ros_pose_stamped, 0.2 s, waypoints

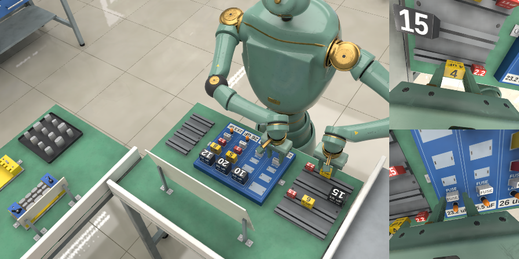R 409 140 69, -1 0 -100, -6 -100 0, 40. L 359 332 59, -1 0 -100, -6 -100 0, 41. Base. Camera 1229 506 1333, -47 -44 -76, -57 81 -12
right_pose: {position: {x: 0.4089, y: 0.1404, z: 0.0687}, orientation: {x: -1.000, y: 0.029, z: 0.004, w: 0.002}}
right_gripper: {position: 0.0397}
left_pose: {position: {x: 0.3588, y: 0.3323, z: 0.0588}, orientation: {x: -1.000, y: 0.030, z: 0.005, w: 0.002}}
left_gripper: {position: 0.0408}
base: {forward: 0.0000, left: 0.0000, turn_left: 0.000}

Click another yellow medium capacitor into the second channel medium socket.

right_pose: {position: {x: 0.4079, y: 0.1034, z: 0.1025}, orientation: {x: -1.000, y: 0.029, z: 0.006, w: 0.000}}
left_pose: {position: {x: 0.3653, y: 0.3193, z: 0.0917}, orientation: {x: -1.000, y: 0.030, z: 0.006, w: 0.002}}
left_gripper: {position: 0.0014}
